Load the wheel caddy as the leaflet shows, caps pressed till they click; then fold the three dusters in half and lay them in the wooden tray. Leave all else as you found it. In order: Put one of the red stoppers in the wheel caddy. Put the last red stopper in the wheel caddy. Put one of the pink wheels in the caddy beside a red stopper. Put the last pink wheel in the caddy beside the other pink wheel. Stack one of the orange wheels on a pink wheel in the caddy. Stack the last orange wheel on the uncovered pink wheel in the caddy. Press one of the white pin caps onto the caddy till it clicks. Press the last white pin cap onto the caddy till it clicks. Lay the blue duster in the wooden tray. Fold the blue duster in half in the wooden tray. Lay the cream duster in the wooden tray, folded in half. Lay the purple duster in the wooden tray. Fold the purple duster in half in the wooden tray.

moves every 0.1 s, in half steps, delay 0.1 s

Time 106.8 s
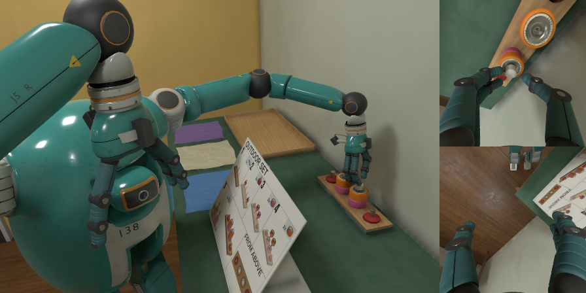C526 R470564341501600500556499583126t500425646i512574647m488574647e421541296 L599637462512598487576500565033t500525646i512476647m488476647e527569503

L465484535
L451494553
L438498568
L431500575
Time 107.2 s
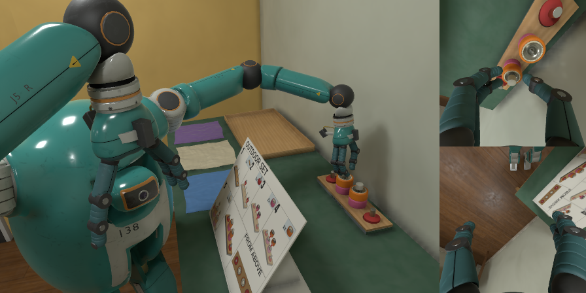C526 R470565341501600500556499583126t500425646i512574647m488574647e421541296 L592634469512598487576500565033t500526646i512475647m488475647e521563511

L428500578
L430500579
L434502575
L438504571
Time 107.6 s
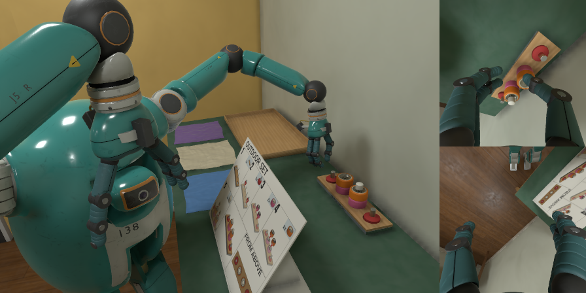C526 R470565341501600500556499583126t500425646i512574647m488574647e421541296 L575634487512598487576500565034t500526646i512475647m488475647e507550523

L439506569
L441508568
L442512569e455468510
L442516569
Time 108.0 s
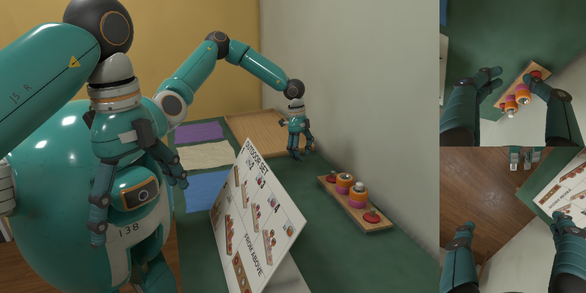C526 R470565341501600500556499583126t500425646i512574647m488574647e421541296 L562635502511598487576500565034t500526646i512475647m488475647e496539526

L445520566500500500500
L443522568
L445524566
L446526562t500501500i500499500m500499500
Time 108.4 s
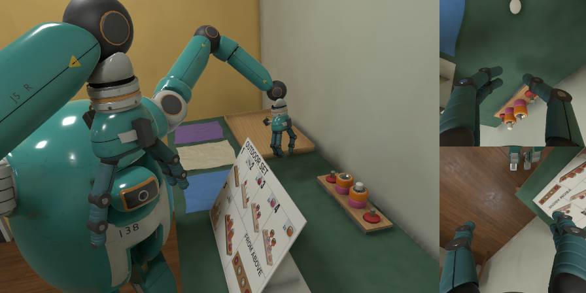C526 R470565341501600500556499583126t500425646i512574647m488574647e421541296 L550639517512598487576500565034t500526646i512475647m488475647e488534527

L450532557
L456538554t500502500i500498500m500498500e486510512
L462542547e492516512
L469542537e500518508
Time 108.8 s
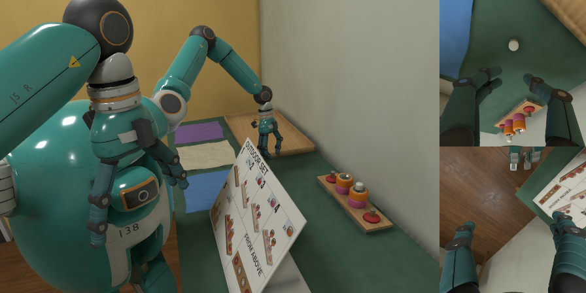C526 R470565341501600500556499583126t500425646i512574647m488574647e421541296 L539646529511598486576500565036t500527646i512474647m488474647e483534529

L477536528e506514505
L487524518e504510504
L492512509
hold
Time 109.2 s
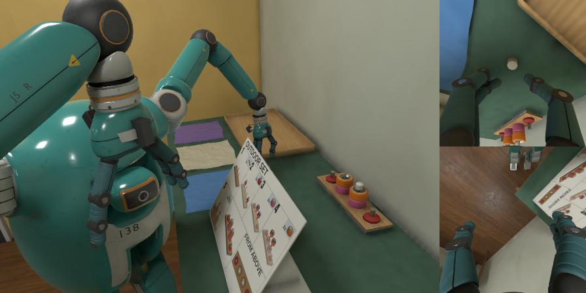C526 R470564341501600500556499583126t500425646i512574647m488574647e421541295 L535653534511598486576500565038t500528646i512473647m488473647e484537531

hold
hold
L500506500
L501512501t500499500i500501500
L501518501
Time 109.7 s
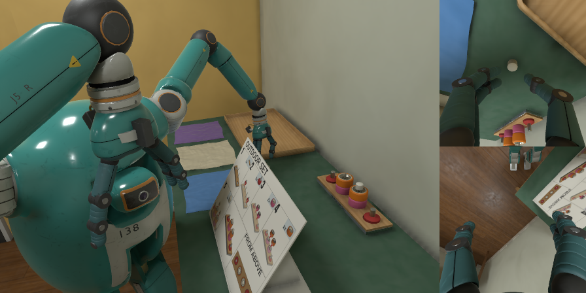C526 R470565341501600500556499583126t500425646i512574647m488574647e421541295 L535654534511598486576500565038t500528646i512473647m488473647e484537531

L500524503m500501500
L501528501t500497499i500502499m500503499
L501528501t500499500i500501500m500501500
L500524500t500497499i500502499m500502499
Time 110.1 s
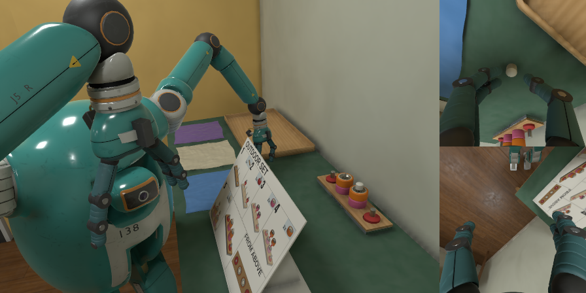C526 R470565341501600500556499583126t500425646i512574647m488574647e421541295 L535658534511598486576500565036t500527646i512474647m488474647e487540531

L500518500t500499500i500501500m500501500
L500514500t500498500i500502500m500502500
L500510500i500501500
Lt500501500i500499500m500499500
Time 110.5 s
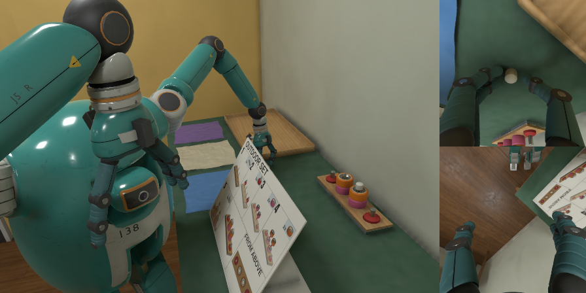C526 R470565341501600500556499583126t500425646i512574647m488574647e421541295 L535662534511598486576500565032t500525645i512475646m488476646e490543531

Li500500501m500500501
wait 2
Lt500497500i500504500m500504500
Lt500496501i500505500m500506500
L500502500i500505500m500506500
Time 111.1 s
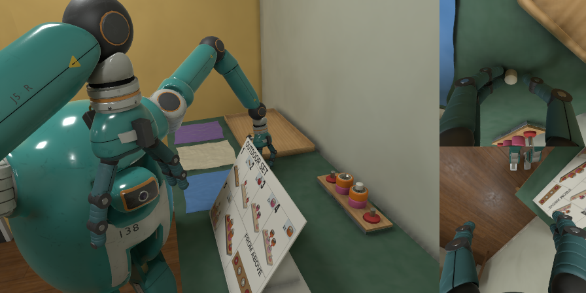C526 R470565341501600500556499583126t500425646i512574647m488574647e421541295 L535663534511598486576500565032t500525645i512477647m488476647e490543531

L500502500501500499500t500496501i500506500m500506500
Lt500494500i500506500m500506500
Lt500494499i500506499m500506499
Lt500493499i500507499m500506499
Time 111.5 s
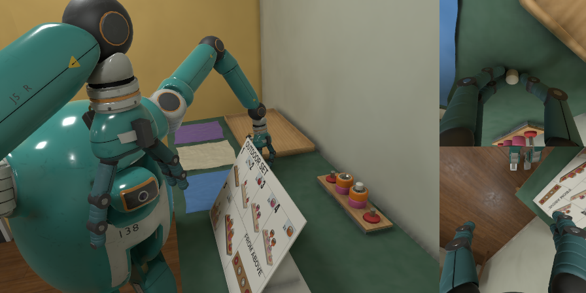C526 R470565341501600500556499583126t500425646i512574647m488574647e421541295 L534663534511598486576500565022t500520646i512479647m488483647e490543531

Lt500499499i500507499m500501499
Li500506500
Li500505500
Li500505500
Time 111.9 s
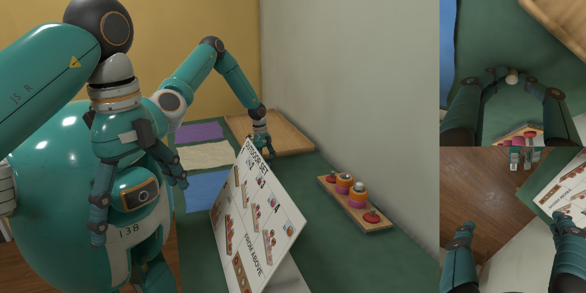C526 R470565341501600500556499583126t500425646i512574647m488574647e421541295 L535663534511598487576500565016t500517645i512484647m488484647e490543531

Li500506500m500501500
Lt500500501
Li500507499
Li500508499
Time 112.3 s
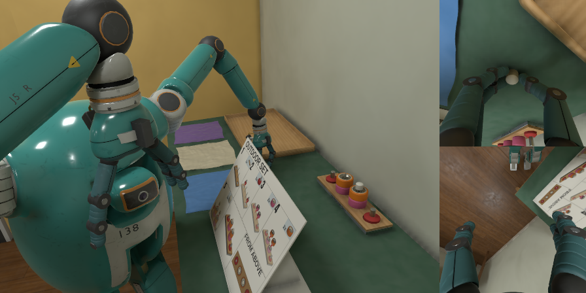C526 R470565341501600500556499583126t500425646i512574647m488574647e421541295 L534663534511598487576500565016t500518645i512486647m488484647e490543531

hold
Lt500494498i500504499m500503499
Lt500489496i500507497m500507498
Lt500485494i500510495m500510496
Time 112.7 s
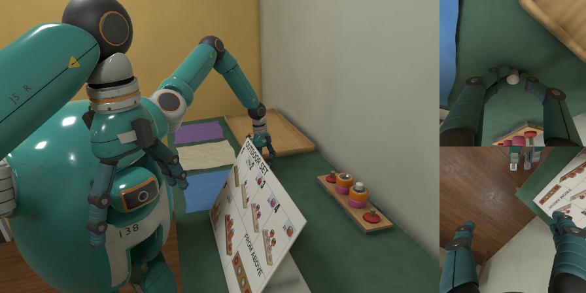C526 R470565341501600500556499583126t500425646i512574647m488574647e421541295 L534663534511598487576500565015t500519646i512488648m488485647e490543531

Li500512495m500510496
Lt500487495m500511496
hold
hold
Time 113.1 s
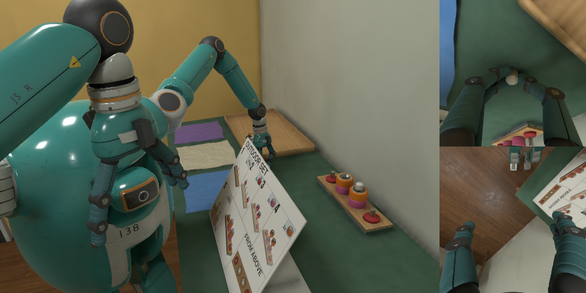C526 R470565341501600500556499583126t500425646i512574647m488574647e421541295 L535663534511598487576500565011t500516645i512489647m488486646e490543531

L503484500i500510496
L504464498
L507446495t500491496i500507497m500508497
L511438488
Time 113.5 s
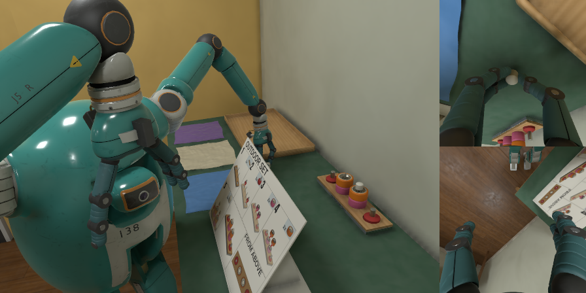C526 R470565341501600500556499583126t500425646i512574647m488574647e421541295 L535658534512598487576500565011t500516645i512489647m488486646e488541531

L520442481
L529454472i500507498
L539462463e500494497
L549464455
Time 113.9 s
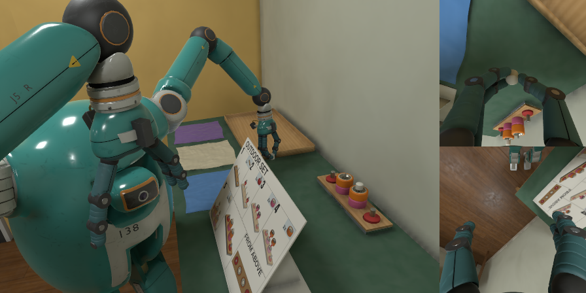C526 R470565341501600500556499583126t500425646i512574647m488574647e421541295 L540647529512598487576499565012t500516645i512489647m488486646e484535529

L556466448
L558470442499500501500
L567472436
L571476435
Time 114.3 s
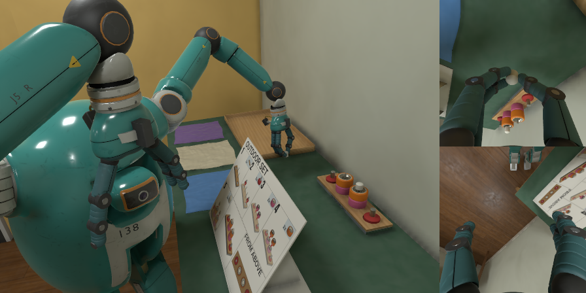C526 R470565341501600500556499583126t500425646i512574647m488574647e421541295 L553640518511599487576500565012t500516645i512489647m488486646e488535528

L569480436
L569484436
L568488438
L567492439
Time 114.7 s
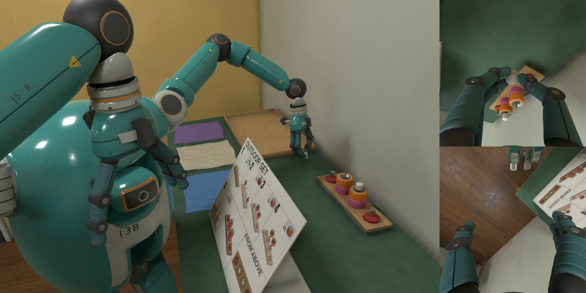C526 R470565341501600500556499583126t500425646i512574647m488574647e421541295 L568636504511599487576500565012t500516645i512489647m488486646e497541526

L563496443
L561498445
L561498448
L561500448
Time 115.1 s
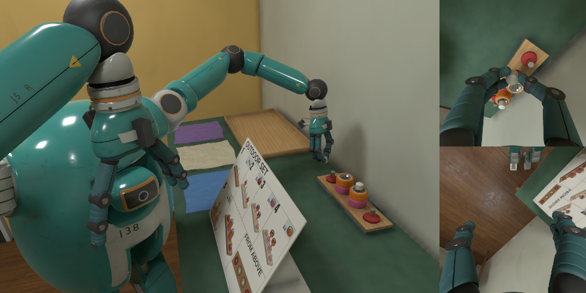C526 R470565341501600500556499583126t500425646i512574647m488574647e421541295 L582635492511599487576500565012t500516645i512489647m488486646e508551523

L555500452
L548500460
L534498472e529518472
L522500482
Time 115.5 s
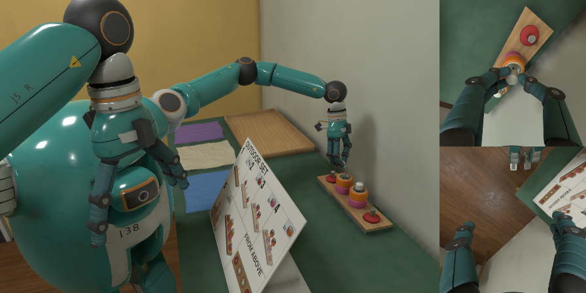C526 R470565341501600500556499583126t500425646i512574647m488574647e421541295 L593635483511599487576500565012t500516645i512489647m488486646e517560516

L511498491
hold
hold
hold
L500502500
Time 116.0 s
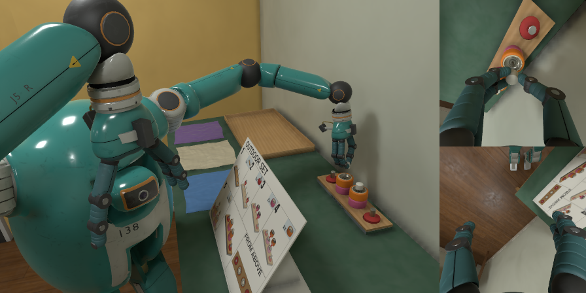C526 R470565341501600500556499583126t500425646i512574647m488574647e421541296 L595635481511598487576500565012t500516645i512489647m488486646e520562513

L500506500
L500510500
L500510500
L499510501
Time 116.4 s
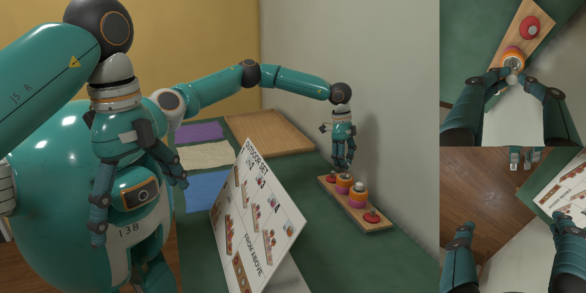C526 R470565341501600500556499583126t500425646i512574647m488574647e421541296 L595636481511598487576500565012t500516645i512489647m488486646e520562513

L499510501
L500512500
L500512500
L500512500
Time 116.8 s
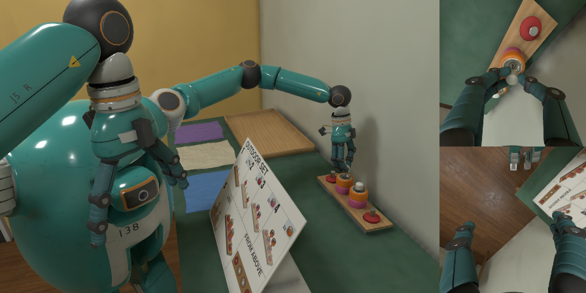C526 R470565341501600500556499583126t500425646i512574647m488574647e421541296 L595639481511598487576500565012t500516645i512489647m488486646e520563513

L500510500
L500510500
L500510500
L500510500
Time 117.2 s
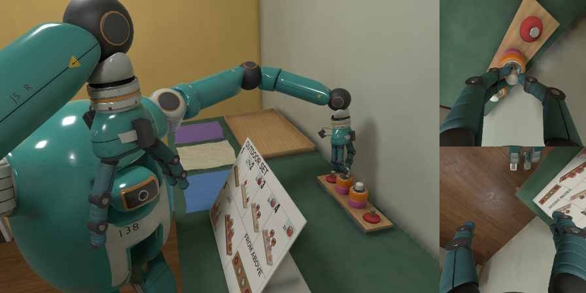C526 R470565341501600500556499583126t500425646i512574647m488574647e421541296 L595641481511598487576500565012t500516645i512489647m488486646e520564513

L500508500
L500506500
L500504500
hold
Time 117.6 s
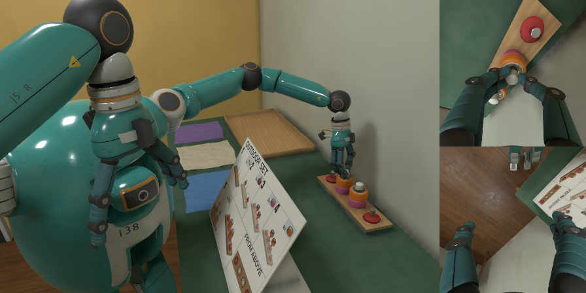C526 R470565341501600500556499583126t500425646i512574647m488574647e421541296 L595642481511598487576500565012t500516645i512489647m488486646e521564512

L500502500t500491497i500508497m500509497
hold
hold
L500502500t500489496i500509496m500510496
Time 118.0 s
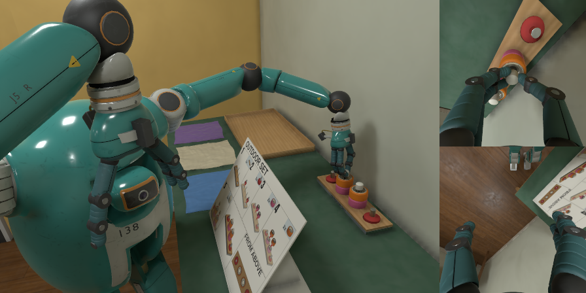C526 R470565341501600500556499583126t500425646i512574647m488574647e421541296 L595643481511598487576500565012t500516645i512489647m488486646e521565512

L500506500t500482493i500514494m500515494
L500508500t500479491i500516493m500517493
L500508500t500478490i500516493m500518492
L500510500t500476488i500518491m500520491
L500514500t500473486i500520490m500522489
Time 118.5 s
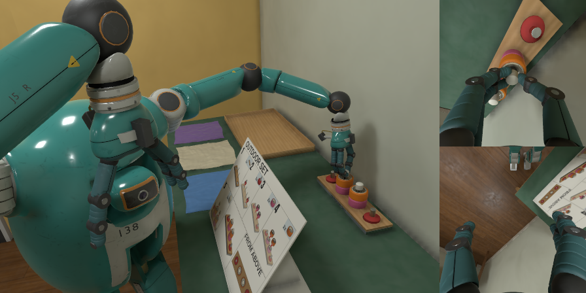C526 R470565341501600500556499583126t500425646i512574647m488574647e421541296 L595643481512598487576500565010t500516645i512490647m488486646e521565512

L500516500t500472485i500521489m500523489
L500516500
L500518500
L501520499
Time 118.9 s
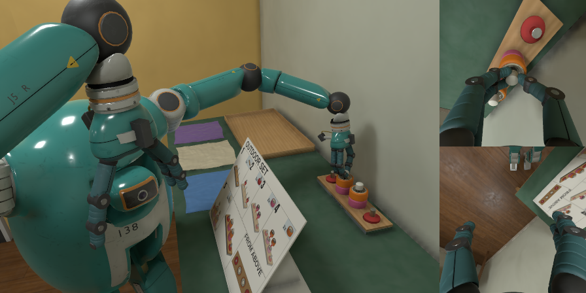C526 R469565341501600500556499583126t500425646i512574647m488574647e421541296 L595643481512598487576500565010t500515645i512490646m488487646e521565512

L501522499
L501524499i500522489m500522490
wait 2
L500520500t500477489i500518492m500518493
L500516500t500483493i500514495m500513496
L500512500t500487495i500510496m500510497
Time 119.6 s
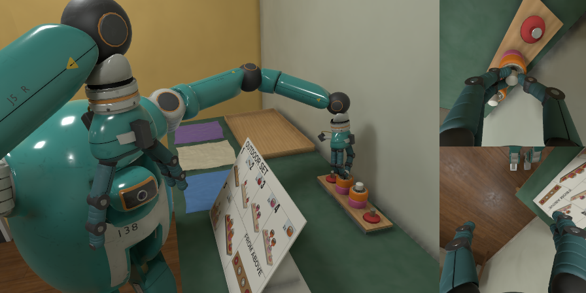C526 R469565341501600500556499583126t500425646i512574647m488574647e421541296 L595644481512598487576500565010t500515645i512490646m488486646e521565512

L500508500t500490496i500508497m500508497
L500504500t500491497i500507498m500507498
L500500500t500493497i500506498m500506498
Lt500494498i500505498
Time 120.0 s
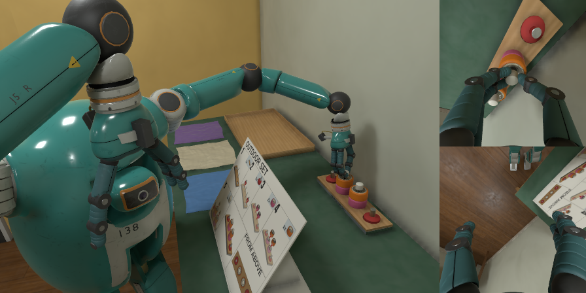C526 R470565341501600500556499583126t500425646i512574647m488574647e421541296 L595643481512598487576500565011t500516645i512489647m488485646e521565512

L500500500i500505498m500505498
Lt500496499i500503499m500503499
hold
Lt500496499
L500500500
hold
L500498500
L500496500
hold
L500496500
hold
L500496500t500495498i500504498m500504499
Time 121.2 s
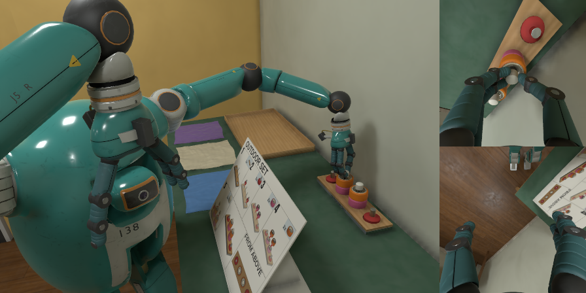C526 R470564341501600500556499583126t500425646i512574647m488574647e421541296 L595643481511598487576500565013t500517646i512489647m488485647e521565512

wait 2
Lt500497499i500503499m500503499
Lt500499500i500501500m500501500
Lt500501500i500499500m500499500
Lt500502500i500498500m500498500
Lt500504500i500497500m500496500
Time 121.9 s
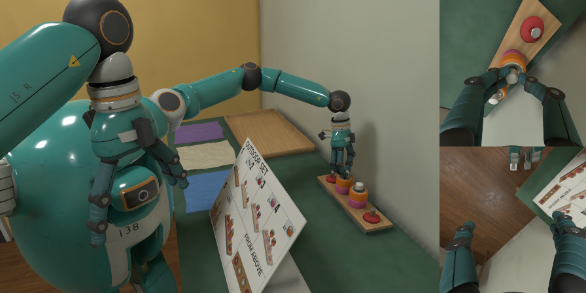C526 R470564341501600500556499583126t500425646i512574647m488574647e421541296 L595642481512598487576500565015t500517646i512488647m488484647e521565512

Lt500505500i500496500m500495500
Lt500507500i500487500m500493500
Li500489499m500495499
Li500492499
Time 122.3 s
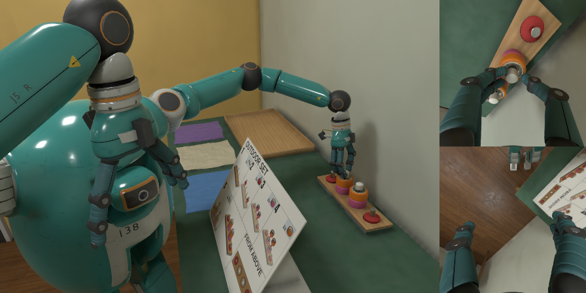C526 R470565341501600500556499583126t500425646i512574647m488574647e421541296 L595642481512598487576500565024t500522646i512483647m488479647e521565512

hold
hold
hold
L499480501
L497462503m500499500
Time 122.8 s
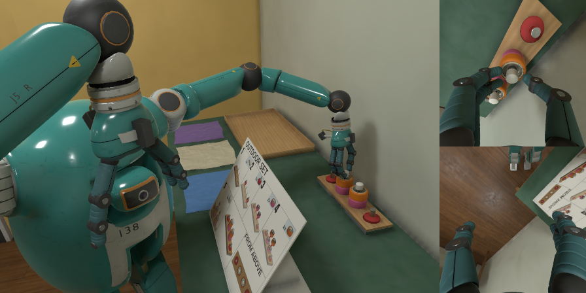C526 R470565341501600500556499583126t500425646i512574647m488574647e421541296 L595642481511598487576500565033t500526646i512476646m488476646e521565512

L493452505500506500500
L488458508501514501500
L482468511501522501500
L477480514503528500500
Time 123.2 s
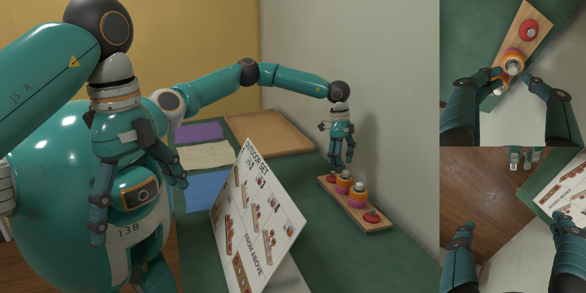C526 R470565341501600500556499583126t500425646i512574647m488574647e421541296 L593634482511599487579500561033t500526646i512475646m488475646e519561514

L471486517504530501500
L467488518504530501500
L461490519501530501500
L460490520501530501500
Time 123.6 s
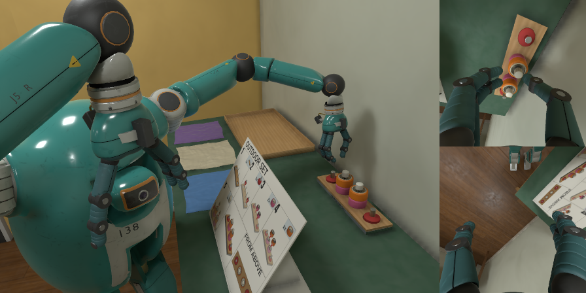C526 R470565341501600500556499583126t500425646i512574647m488574647e421541296 L588630485508599487589499546033t500526646i512475646m488475646e515557518

L458492522503530500500
L458494522504530501500
L458496522503530503500
L458498522503530503500
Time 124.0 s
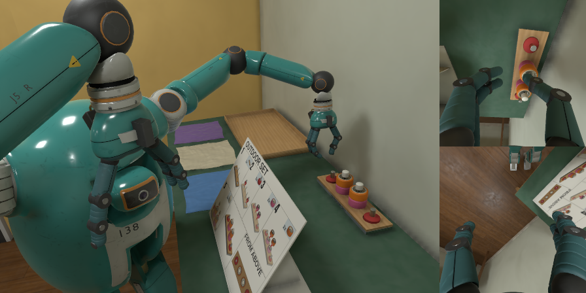C526 R470565341501600500556499583126t500425646i512574647m488574647e421541296 L578628490504599488598499522033t500526646i512475646m488475646e509551522

L460500520503528500500
L463500517503528500500
L463500517503530500500
L463500517503530500500t500501499i500499500m500499500
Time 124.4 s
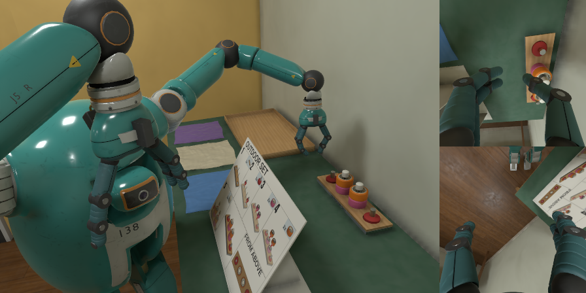C526 R470565341501600500556499583126t500425646i512574647m488574647e421541296 L570628494501599490600499500033t500526646i512475646m488475646e503546524

L465500517501530499500
L465500517501530499500
L464500516501530499500
L463500517501530499500t500501500e471484508
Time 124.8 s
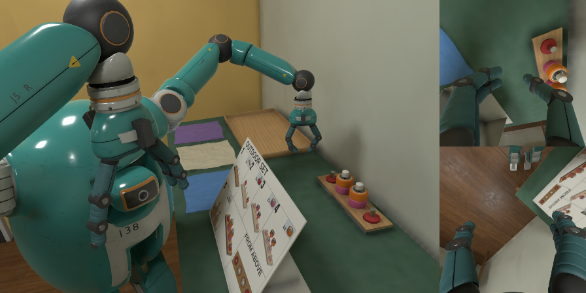C526 R470565341501600500556499583126t500425646i512574647m488574647e421541296 L563628497499600491598499480035t500526645i512475646m488475646e498541526

L464500516503530497500
L464500516503530497500
L464500516503528500500
L462500514503530500500i500499500m500499500
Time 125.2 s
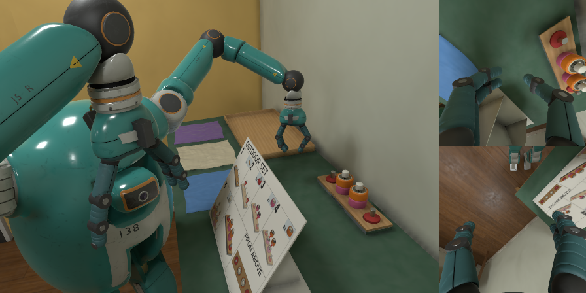C526 R470565341501600500556499583126t500425646i512574647m488574647e421541295 L554628501499600493590498456036t500527645i512475646m488474646e491537527

L464500516501530499500
L463500517501530499500
L462500514501530499500
L462500514503530497500t500501500i500499500
